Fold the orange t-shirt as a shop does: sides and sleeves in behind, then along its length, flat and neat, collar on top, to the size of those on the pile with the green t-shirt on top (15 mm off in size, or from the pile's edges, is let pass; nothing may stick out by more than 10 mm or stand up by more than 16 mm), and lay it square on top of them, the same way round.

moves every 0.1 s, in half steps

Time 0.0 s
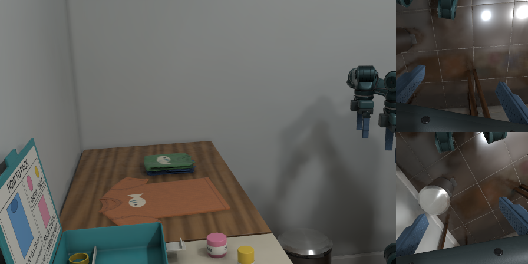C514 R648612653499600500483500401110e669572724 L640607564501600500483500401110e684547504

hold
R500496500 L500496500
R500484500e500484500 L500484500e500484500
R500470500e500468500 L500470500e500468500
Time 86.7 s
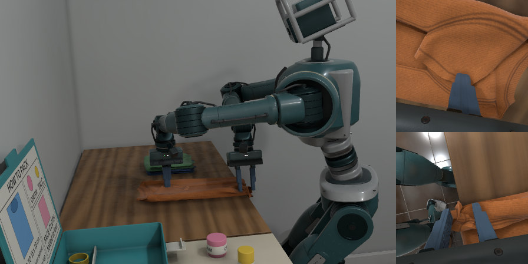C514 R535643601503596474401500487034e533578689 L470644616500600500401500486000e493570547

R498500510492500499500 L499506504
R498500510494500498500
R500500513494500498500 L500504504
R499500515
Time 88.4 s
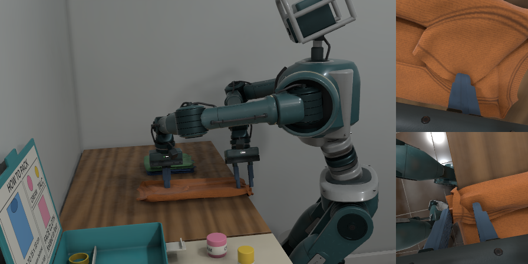C514 R535643608506595471401502486034e538578699 L470645618500600500401500486000e493571549

R503498499515500495500
R504498500515498495500
R504498500515498493500
R508500501516498491500
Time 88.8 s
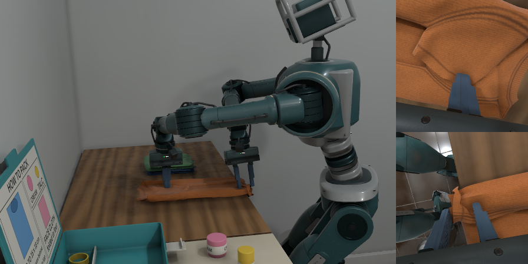C514 R535643608511598482401508486034e535576693 L470645618500600500401500486000e493571549

R513500499516498491500
R517500500516498491500
R519498501517498489500
R519500501517498489500
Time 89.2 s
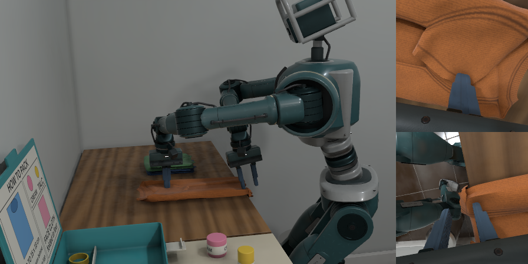C514 R539643608518598494402517486034e532575686 L470645618500600500401500486000e493571549

R519502501515498488500
R518502503513498488500
R518502503511498487500
R516504502506498489500
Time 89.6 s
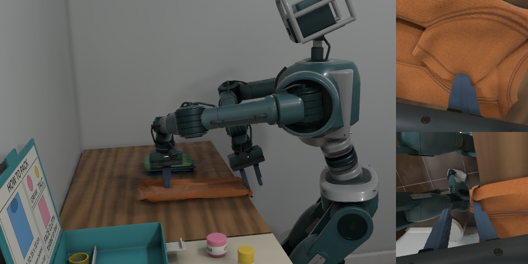C514 R543643608527596503405527487034e530575680 L470645618500600500401500486000e493571549

R516504502503498491500
R514502503503500492500
R512502502500500494500
R512502502500500494500
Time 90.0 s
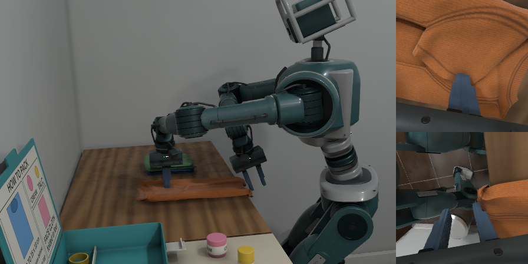C514 R546644609532595504406533487034e530577680 L470645618500600500401500486000e493571549

R511502504
R506502502501500498500
hold
hold
hold
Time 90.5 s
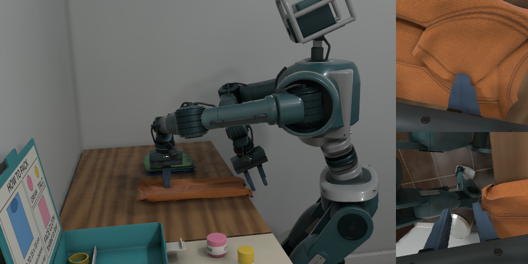C514 R547644609534594505407534487034e530577680 L470645618500600500401500486000e493571549

R499482502 L500486500500502500514
R499466504 L500470500500502500507
R500460504 L500464500500500500500
R500464506 L502468501500498500504
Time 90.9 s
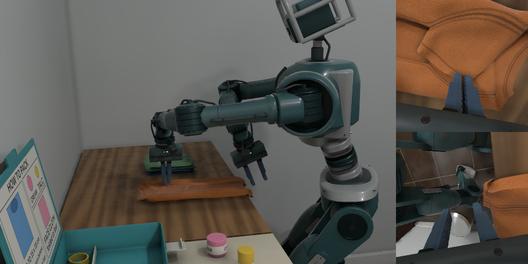C514 R547638610534594505407534487034e530574681 L470640618500600500401500486004e493569548

R497468508 L502472501500500500500e499482497
R497472509500498500500 L501476498500500500506e499480497
R496474511500496500500 L498478499
R493472512497494501500 L500478500500502500500
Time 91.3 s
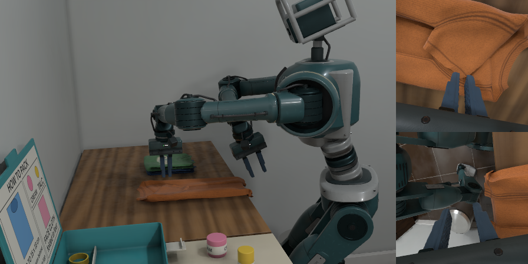C514 R547632612533594505407534486034e530571684 L470635618500600500401500486010e493565548

R491472514497490503500 L500478500
R487472517498486506500 L500476500500502500505
R483474517498484506500 L500476500500504500500
R480474520495480507497 L500480500500504500503
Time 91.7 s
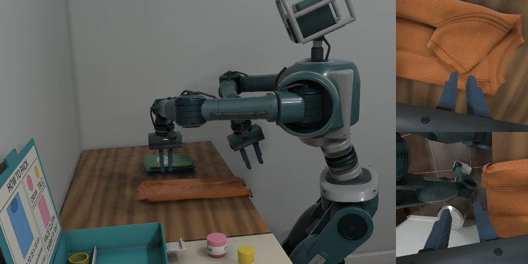C514 R544626615530595506408530476034e531567687 L470630618500600500401500488015e493563547

R477474521495476509500 L500482500501504498500
R476478523495474509500 L502480501501506498500
R474480524494472511500 L500482500500506500500
R471482526492470510500 L500486500499506502504
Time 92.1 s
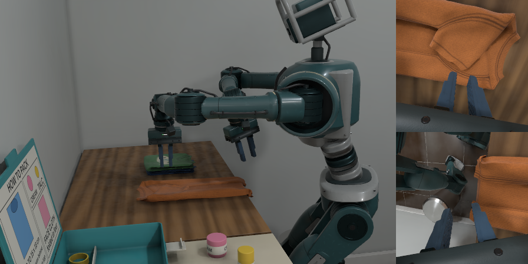C514 R539621620522597506412522458031e533563691 L470626618500600500400500492018e493562547

R469484525492468510500 L500488500500508500500
R470488523493466512497e511484521 L500490500500508500500
R470490523493466512500e514484526 L500492500498506499500
R469494525493468512500 L500494500498506499503
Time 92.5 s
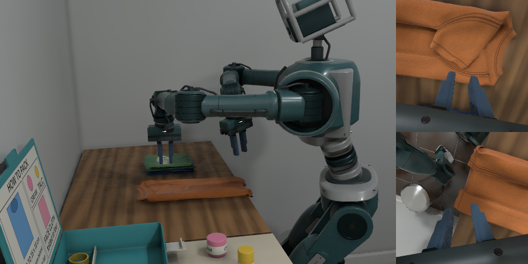C514 R532618625512599505424512436028e536560697 L470623618500600500400500497022e493560547

R470496523492470510500 L500496500500506500500
R471494521492470510500 L500496500500506500500
R473498520494470511500 L501498498500506500500
R476500519494472511497 L500498500500506500500
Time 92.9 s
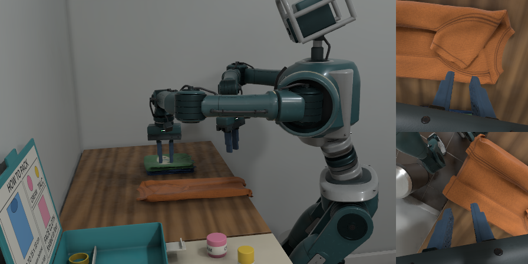C514 R526617630503600502440503420028e539560703 L470623618500600499400500502025e493560547

R485500512495482507497
hold
hold
hold
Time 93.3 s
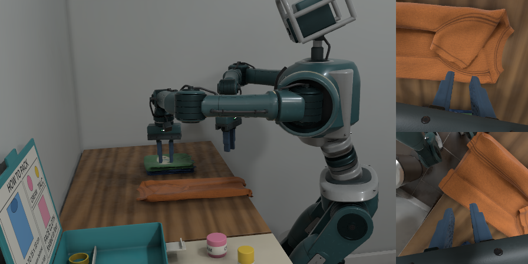C514 R524617632500600500447500415025e541560705 L470623618500600499400500503025e493560547

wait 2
B500500504
B501500517
B503500535
B506500550
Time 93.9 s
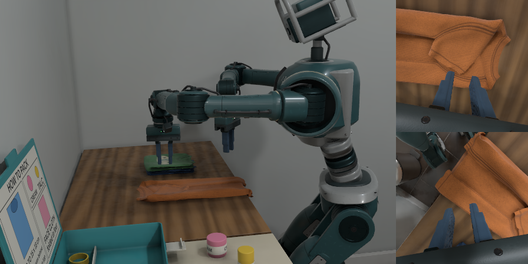C514 R522617628500600500451500413025e535560702 L469623612500600499400500498025e496560542

R498500499 B507500560
B507500564
B506500561
B505500552
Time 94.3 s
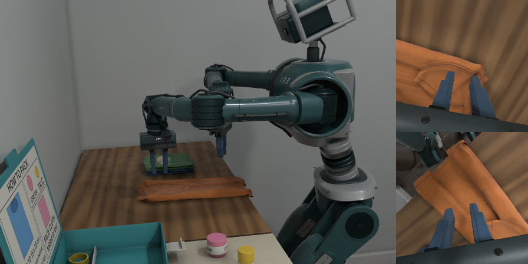C514 R516617614500600500468500405025e515560689 L466623588500600500402500480025e506560524

B504500538
B502500520
hold
hold
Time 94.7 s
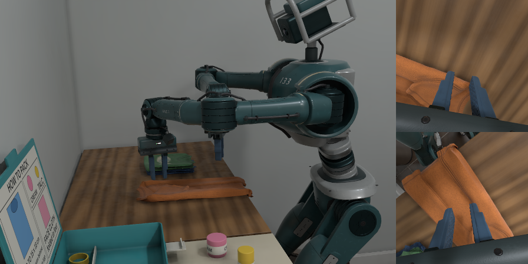C514 R514617608500600500475500403025e508560683 L467623579500600500404500473025e511560518

L500500500
hold
hold
hold
R496498518500494500500 L515500506500502500503
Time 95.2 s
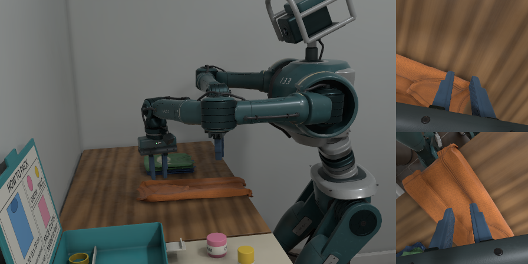C514 R514617608500600500475500403025e508560683 L467623579500600500404500473025e510560518

R489496536500490500500 L532500512500506500506
R485496546500488500500 L539500515500508500500
R483496545500486500500 L539502515500508500500
R481496544500484500500 L541504515500506500500
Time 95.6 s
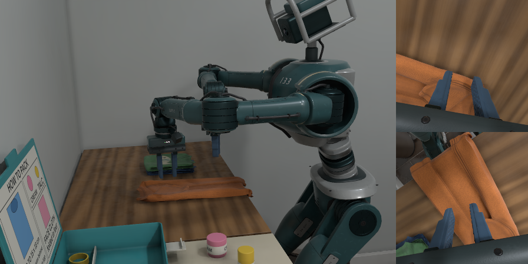C514 R511616617500600500484500401025e511560692 L474623582500600500402500478031e511560516

R478494547500484500500 L545506517500506500505
R474494552500482500500 L549506518500508500500
R472496553500482500500 L551508519500508500500
R469498555502480501500 L551508519501506498500e501498498
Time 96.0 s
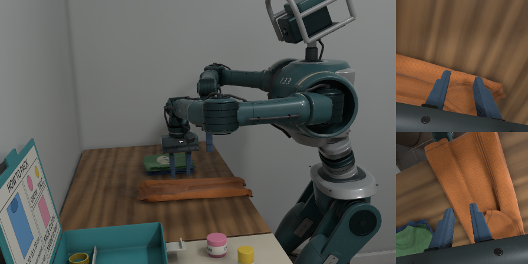C514 R505615628500600499497499400025e517560702 L485624586499600500401499483036e511561516

R466498556502480501500 L553510518501506498504e500496500
R463498554500478500500 L553510519
R459498553500478500500 L553512519500502500500
R457500552500478500500 L553514519
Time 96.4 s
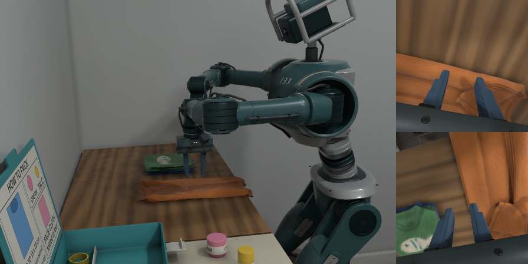C514 R497614640500600500513500401025e523561711 L496626590500600500401500486040e511561516

R457500548500478500500 L549516518500500500503
R455500545500478500500 L545518517
R456500543502480501500 L543522516
R458500538502482501500 L539522515
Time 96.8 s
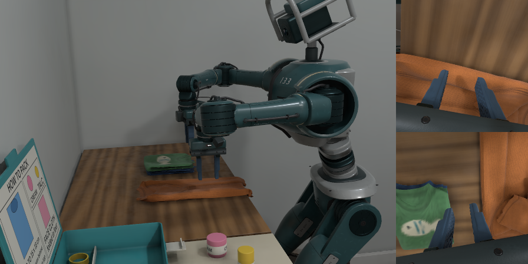C514 R488614650500600500529500404025e526561714 L506630593499600500401499486043e510563519

R458500533500482500500 L538522514
R458500532499482502500 L534522513
R459500530499484502500 L532522512
R461500526500486500500e497494497 L528522510
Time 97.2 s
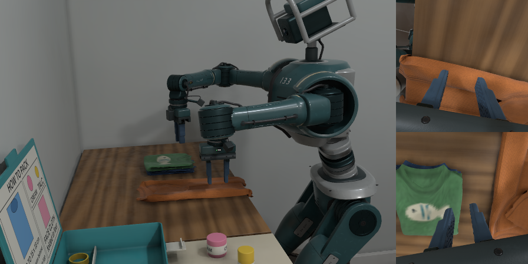C514 R479614657500600500541500409025e527562715 L514635596499600500401499486043e509566522

R464500521500486500500 L524520509
R478500513 L515512506
hold
hold
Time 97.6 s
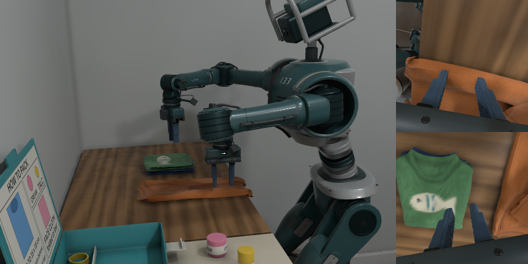C514 R474614660500600500547500412025e526561714 L517638598500600500401500486043e509568524

hold
L498514499
L498526499e500508506
L500532500
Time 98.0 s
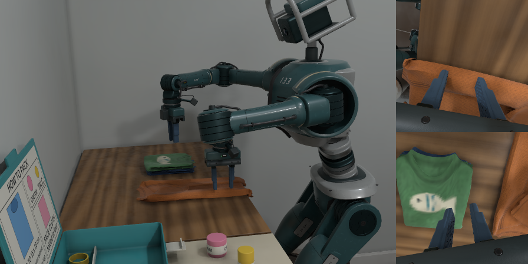C514 R474614660500600500547500412025e526561714 L517641598500600500401500486043e509569524

L500528500
L500526500
L500520500
hold
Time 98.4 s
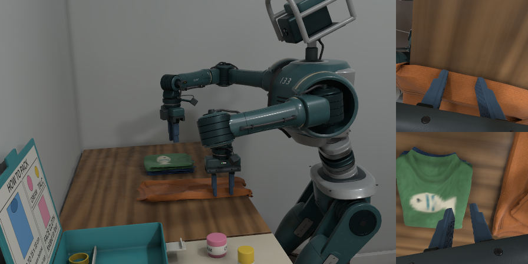C514 R474614660500600500547500412025e526561714 L517646598500600500401500486043e509572525

hold
L500488500
L500476500
L500466500
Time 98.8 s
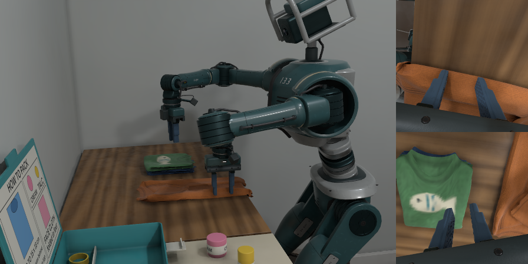C514 R474614660500600500547500412025e526561714 L517644598500600500401500486043e509571525

L496466500
L471472498
L443478494
R500500500 L419488489
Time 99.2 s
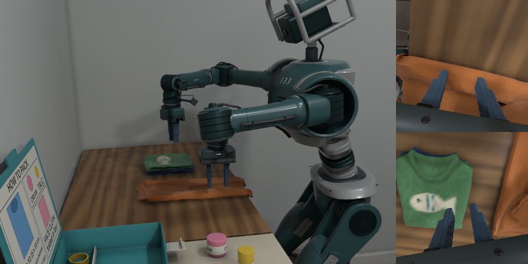C514 R474614660500600500547500412025e526561714 L511638597500600500401500486043e509568523

L406498489e501494496
L411506488e499496502
L429516491
L460522494
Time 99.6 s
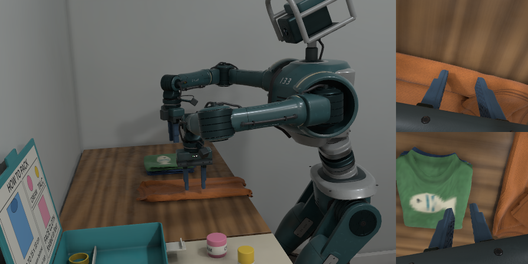C514 R474615660500600500547500412025e526561714 L493639594500600500401500486043e509567523

L487524500
L500526500
L500524500
L500522500
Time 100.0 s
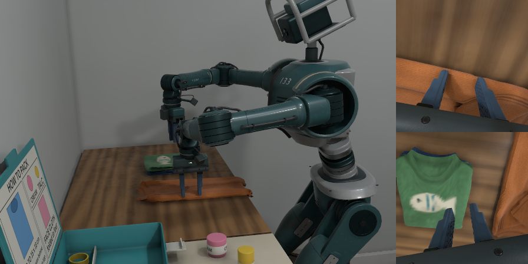C514 R474614660500600500547500412025e526561714 L491644594500600500401500486043e509570523

L500516500
L500510500
L501504498
L500490500
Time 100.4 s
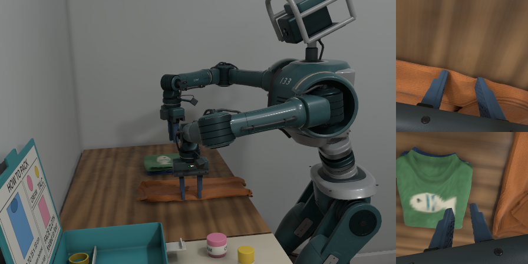C514 R474614660500600500547500412025e526561714 L491646594500600500401500486043e509572524

L500476500
L500466500
L496464499
L475470497
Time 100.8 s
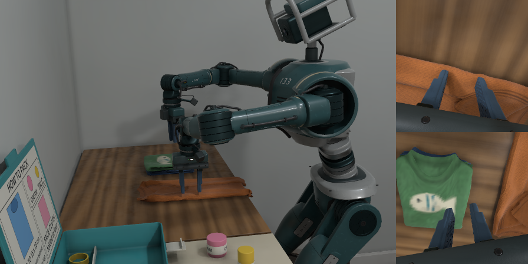C514 R474614660500600500547500412025e526561714 L491640594500600500401500486043e509569523

L452480497
L426490494e496494518
L410496490e492496527
L417508488e493504525
